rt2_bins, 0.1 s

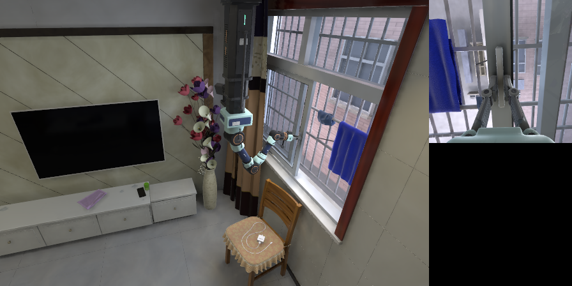R 80 -590 888, 4 -97 -25, 100 4 1, 12. Base. Camera -1379 540 1769, 84 -24 -48, -28 -96 0

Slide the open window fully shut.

0 109 128 128 128 128 128 255 128 128 128
